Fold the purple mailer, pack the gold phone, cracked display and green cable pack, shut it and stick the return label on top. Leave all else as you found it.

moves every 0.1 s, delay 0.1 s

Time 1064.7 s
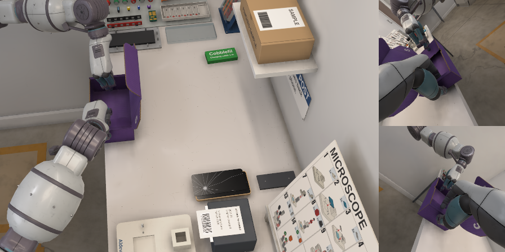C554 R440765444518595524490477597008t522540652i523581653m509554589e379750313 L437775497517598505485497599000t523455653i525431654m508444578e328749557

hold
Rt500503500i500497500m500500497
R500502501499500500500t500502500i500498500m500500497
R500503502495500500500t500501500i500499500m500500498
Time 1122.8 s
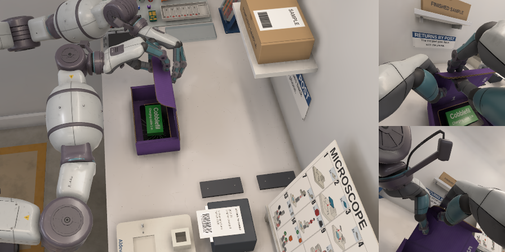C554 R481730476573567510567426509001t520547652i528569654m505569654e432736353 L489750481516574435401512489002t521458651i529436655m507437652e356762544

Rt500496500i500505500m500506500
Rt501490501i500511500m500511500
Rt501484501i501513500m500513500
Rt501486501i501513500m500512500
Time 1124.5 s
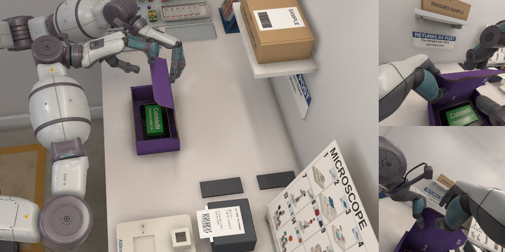C554 R467722470568573510572431510039t521528653i530587654m505588654e432734353 L489750481516574434401511489001t522460652i531438655m507438652e356762544

R494492444503496516500e494505449
R500497441504496519500e490509443 Lt500477492m500505498
R502499440504496519500e486509442
R504504441505494518500e480511438
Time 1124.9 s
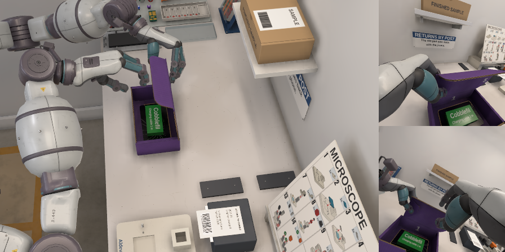C554 R463720447549585518585449511039t521528653i530587654m505588654e430736333 L489750481516574435401511489001t521460652i531438655m507438653e356762544

R507510442507492517500e473515432
R510518444510490516500e463519428
R513524446512488514500e454520427
R515528448513488512500e449518430
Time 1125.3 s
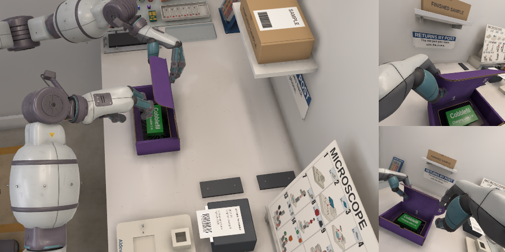C554 R465726424524591533593469519039t521528653i530587654m505588654e418742305 L489750481516574435401511489001t521460652i531438655m506438653e356762544

R515530448514488511500e445515434
R512523460512491508500e457507452
R507512479507496504500e477503476
hold
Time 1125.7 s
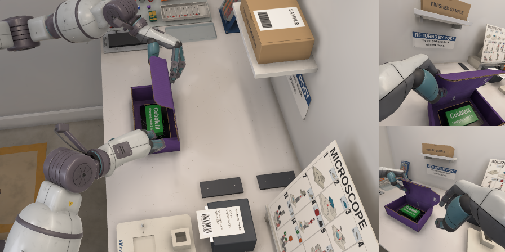C554 R469736406505586550593478528039t521528653i530587654m505588654e398748279 L489750481516574435401511489001t521460652i531438655m506438653e356762544

hold
hold
hold
hold
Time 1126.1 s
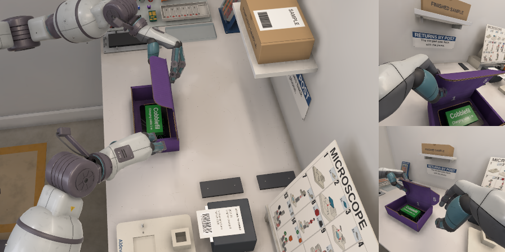C554 R470736406505586551593478528039t521528653i530587654m505588654e396748277 L489750481516574435401511489001t521460652i531438655m506438653e356762544

R501500500 Lt499477492i498524488
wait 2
R500501500
hold
R503502499501500500500 L500501501t500483495i500518492m500504498
R519512496504498503500 L498501504501503498500t500494498i500506497m500501499
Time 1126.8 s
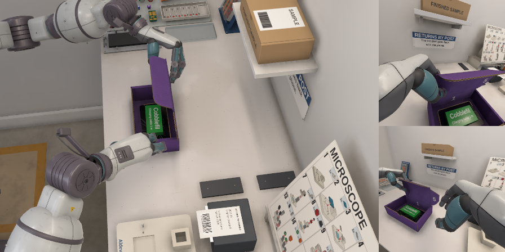C554 R470736406505586551593478528039t521528653i530587654m505588654e396748277 L489749481516574435401511489001t521460652i529438654m506438653e356762544

R536522493507495507500 L496500507501505495500t501500500i501500500m500499500
R546526495508493508500 L496501509501506494500t501500500i503499500
R549522499508494506500 L497500509501507494500t500501500m500499500
R549515504506495503500 L498499509501507495500i500501499m500498500
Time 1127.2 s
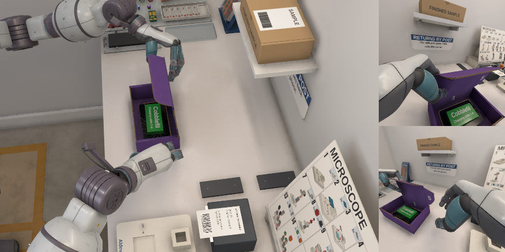C554 R482743404495582558593483533039t521528653i530587654m505588654e396751279 L488749483516574435402517495005t521461652i529435655m506437653e353762545

R550509508504495502500 L499498509501507494500t499503499i500499499m500496500
R550505511502495501500 L500498510501507494500t499506500i501490501m500490501
R546503512502496500500 L502497510501507494500t500510500i501485498m500485501
R529502508 L504497512501506495500t500514501i501481499m500485501
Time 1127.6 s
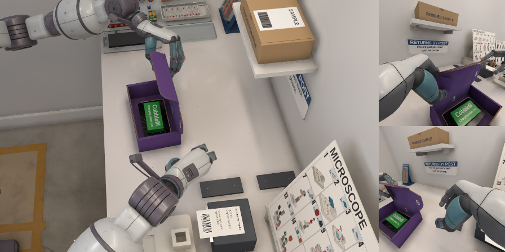C554 R503748407486577562591485540039t521528653i530587654m505588654e406753293 L487749487516574435403525506014t521466652i529431655m506433653e352762546

L506497517502504497500t501516501i501479497m500484501
L502497531504498501500t501515500i500488500m500488501e498485511
R499499499 L494495541507493505500t500505500i500496500
R499499500500500500500 L478491536511491505500t500497500i500502501
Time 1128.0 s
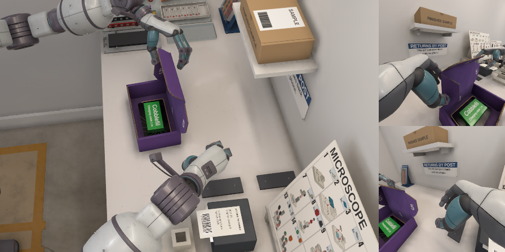C554 R510749409485576563590484541039t521528653i530587654m505588654e410752298 L489748495515576436405528511052t521483653i530408653m506414654e353760547

L464487519513491502500t500493501
L455482502514490498500t500494501
L454477488514490496500t500495501
R500500500 L464471475514490495500t500496500
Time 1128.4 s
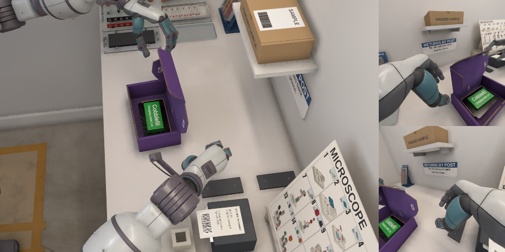C554 R510748410485576563590484541039t521528653i530587654m505588654e410752298 L476743506521586453403524502049t522479653i530410654m506411655e339750559

L478467464514490494500
L488465458514489493500t500497500
L492465456513489492500t500498500
L493469454512490490500
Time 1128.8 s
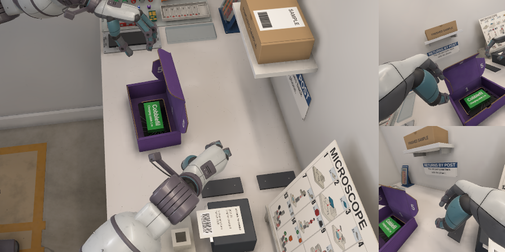C554 R510748409485576563590484541039t521528653i530587654m505588654e410752298 L465730493535591476406534493045t522475654i530410654m506411655e339746561

L494476451512491488500
L497486448510493485500
L501495446509495484500e538520466
L504502446508495484500e535523463
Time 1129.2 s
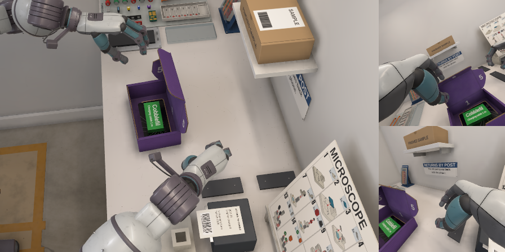C554 R510748409485576563590484541039t521528653i530587654m505588654e410752299 L464719473552585497415552488044t522474654i530410654m506411655e357749551

L508505447508496485500e534524460
Re500497497 L518509452505497490500e532521459
L526512460502499495500e528515463
L520509477
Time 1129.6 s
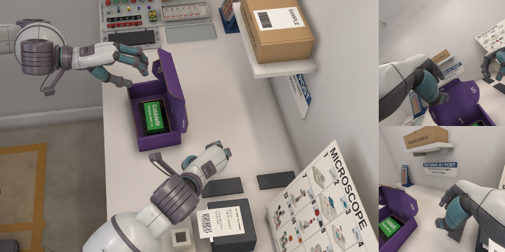C554 R510749410485576563590484541039t521528653i530587654m505588654e410752298 L468721452568573509428569489044t522474654i530410654m506411655e372759534

hold
L500500501
hold
hold
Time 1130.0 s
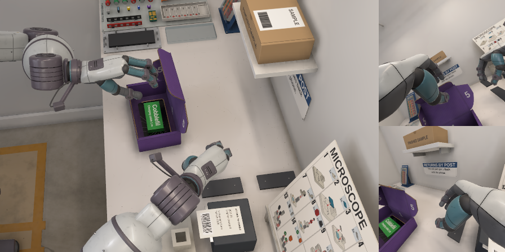C554 R510748410485576563590484541039t521528653i530587654m505588654e410752298 L473723446569572510429570490044t522474654i530410654m506411655e376761529

hold
L501501500
hold
hold
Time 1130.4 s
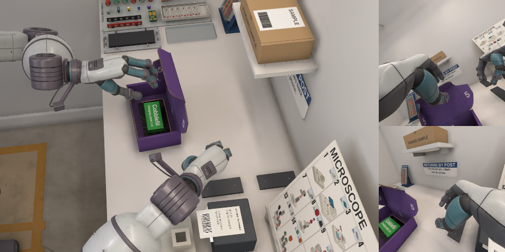C554 R510748409485576563590484541039t521528653i530587654m505588654e410752298 L474723446569572509429570490044t522474654i530410654m506411655e376761529

R507501521500494498500 L512499506499498507500
R512502542501488496500 L525499511498495513500
R507503554501487495500 L531500514497494515500e525482487
R497502550501489495500 L530503514498495514500
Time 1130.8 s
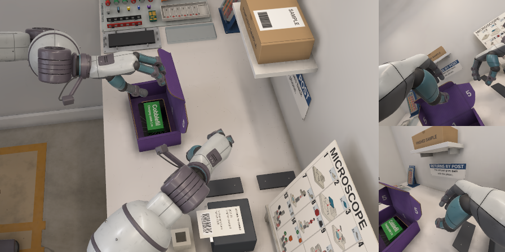C554 R513749421480576562584481551039t521528653i530587654m505588654e415752306 L480723449560580511422561485044t522474654i530410654m506411655e380758526

R486498537502494495500 L524505509499497509500
R482497522501498497500 L519511505
R488499509 L518515504
L518516504
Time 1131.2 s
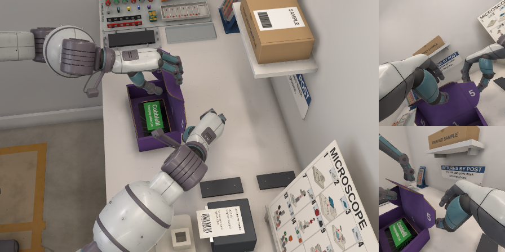C554 R507748434480577561578476557039t521528653i530587654m505588654e417754316 L489727453550586512416551481044t522474654i530410654m506411655e386755522

R500501501t501500501 L512511503
hold
hold
hold
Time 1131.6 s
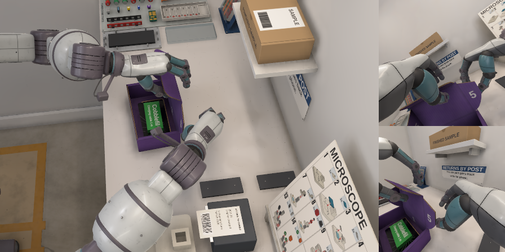C554 R507749435479577561579476557039t521528653i530587654m505588654e417754316 L493731454550586512416551481044t522474654i530410654m506411655e385756522

L500500500
hold
Lt500496500i500502501m499504500
Lt500494500i500503501m499505500
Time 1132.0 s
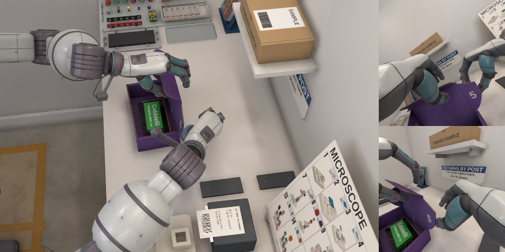C554 R507748435479577561579476557039t521528654i530587654m505588654e417754316 L493731454550586512417552481044t522474654i530410654m506411655e385757522

Li500504501m500505500
Lt500495500i500506500m500506500
Lt499495500i500507500m500506500
Lt499495500i500508500m500506500
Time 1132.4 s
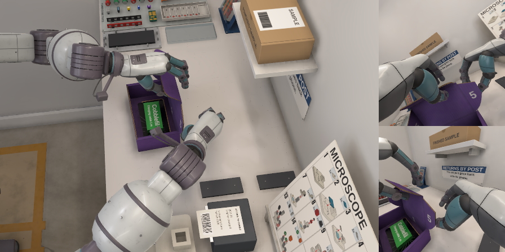C554 R507748435479577561579476557039t521528654i530587654m505588654e417754316 L493731454550586512417552481031t522467654i530415655m506417655e385757522

Rt500499499 Lt500495500i500507500m500506500
Lt500495500i500507500m500506500
Lt500495500i500507500m500506500
Lt500494500i500507500m500506500
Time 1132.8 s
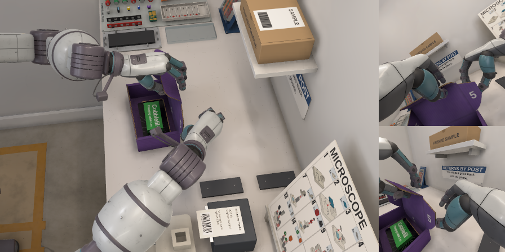C554 R507748435479577561579476557039t521528653i530587654m505588654e417754316 L493731454550586512417552481017t521461654i530424655m506425655e385757522

Lt500494499i500508499m500506499
Lt500499499i500508499m500506499
Rt501499501 Lm500505500
Lt500499500i500501500m500499500
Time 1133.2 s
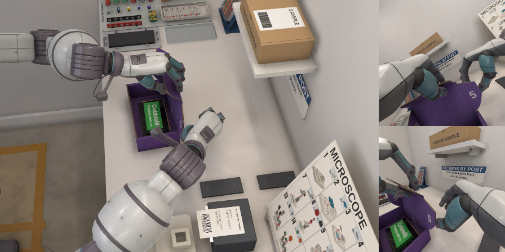C554 R507748435479577561579476557039t521528653i530587654m505588654e417754316 L493731454550586512417552481005t521458653i530433655m506432654e385757522

Lt501491498i500503498m500500499
Lt502479494i499511495m501504497
R500500500 Lt503470488i499518492m501509496
Rt500501500 Lt503471488i499519491
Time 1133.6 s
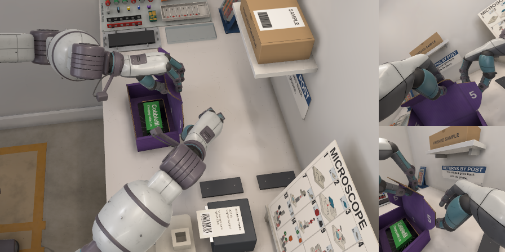C554 R507748435479577561579476557040t522527653i530587654m505588654e417754316 L493731454550586512417552481000t522453652i530435654m506434653e385757522

Lm500508496
Li499519491
hold
hold
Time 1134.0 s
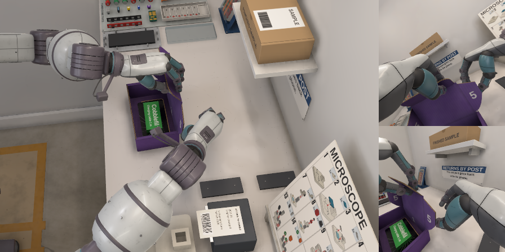C554 R507748435479577561579476557039t522528653i530587654m505588654e417754316 L493731454550586512417552481000t522453652i531436654m506434653e385757522

L497501499500500498500
L493502498501500493500e490505507
R499500500 L491504498502500490500
R497499500 L490505498503500489500
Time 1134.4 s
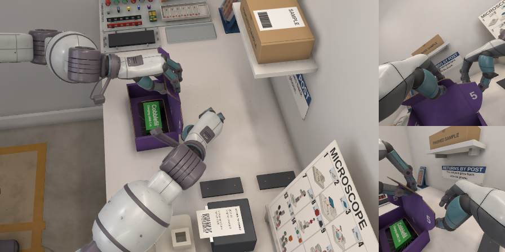C554 R507748435479577561579476557039t522528653i530587654m505588654e417754316 L492731454556582513420557481000t522453652i532436654m506434653e383758523

R495499499 L490506498503500489500
R495499498 L490507498503500488500
R493500499 L492506498502500491500
R490500499 L496505499
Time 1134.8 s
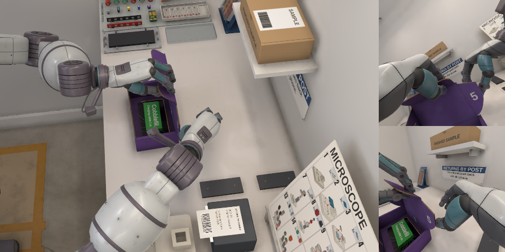C554 R505748434480577561579476557039t522528653i530587654m505588654e417754315 L488732453569571516431571484000t522452652i532436654m506434653e377763526

R488500499
R487501500
R485500502e495502491
R485500504501499498500t501498500e495502492
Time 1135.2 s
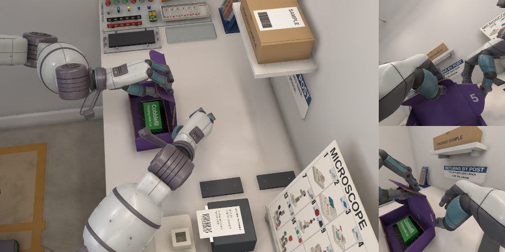C554 R500748434480577561579476557037t521530653i530587654m505588654e415756312 L488732453570569516433572484000t522452652i532436654m506434653e375764526

R486499507501499497500t501497500e495504494
R487499509501500496500t502497500
R489499511501500496500t503497500
R491499513501500496500
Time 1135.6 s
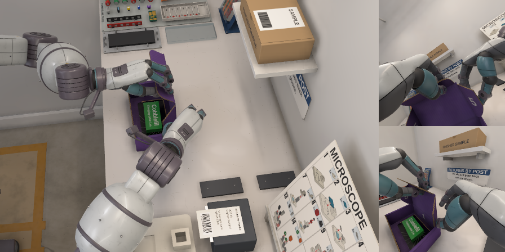C554 R494747437484577562577471557039t520528653i530587654m505588654e413757309 L488732453570569516433572484000t522452652i532436654m506434653e375765526

R493499514501500496500t503498501
R495499513501500496500
R497499510501500497500t503501501
R499500506
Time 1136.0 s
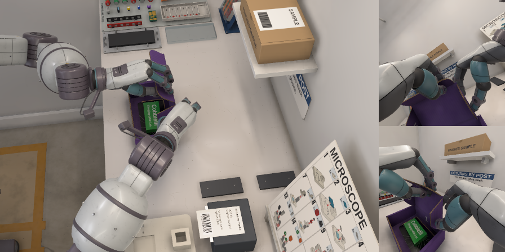C554 R491747442488577563575466557042t520526654i530587654m505588654e412759311 L488732453570569516433572484000t522452652i532436654m506434653e375765526

Rt503502500
Rt503503500
hold
R499501502501504503500t501506499i500498500m500497500
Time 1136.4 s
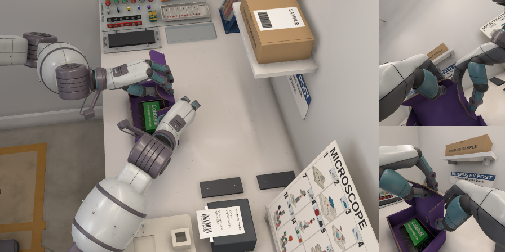C554 R491746443488577563575465557041t521526654i530587654m505588654e412759311 L488732453570569516433572484000t522452652i532436654m506434653e375765526

R497504506502511508500t500507499i500497500m500496500
R497505509502516512500t500502499
R498505511500518514500i500497501m500496501
R500504510498516513500i500497500m500496500
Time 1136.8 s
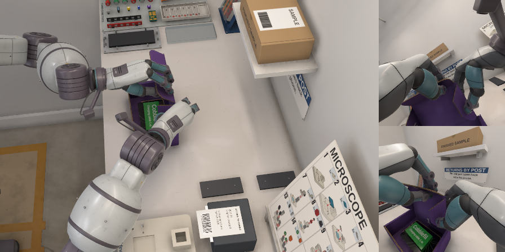C554 R490748445489574566587474543034t520530653i530585654m505584654e411762312 L488732453570569516433572484000t522452652i532436654m506434653e375765526

R502503509498513510500i500496500m500495500
R503502507499510508500t502499501i500494500m500495500 Lt503474489i497520491m501509496
R502502505499508507500i500496500m500495500
R502502504499506506500i500495500m500495500
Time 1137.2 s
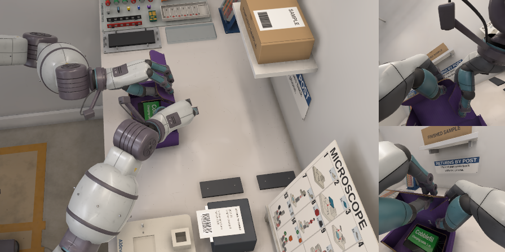C554 R491749448490574567595489527031t520527653i530580655m505579654e412763317 L488732452570569516433572484000t522452652i530435654m506434653e375765526

R501501503499504503500i500495500m500495500
Rt501501500i500495500m500495500
Ri500495500m500495500
Ri500495500m500495500
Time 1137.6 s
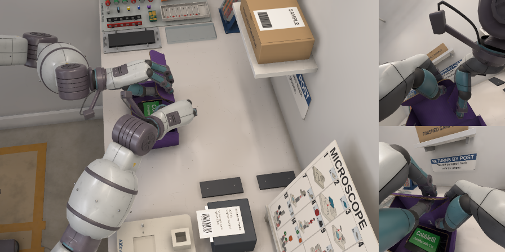C554 R491749449490574566597493523026t520527654i530574655m505573655e413763320 L488732452570569516433572484000t521452652i529436654m506434653e375765526

Ri500495500m500495500
Ri500495500m500495500
Rt502510499i500496499m501498499 Lt502486496i500510496m500505498
Rt503522495i500490495m501495497 Lt500499500i500501500m500501500
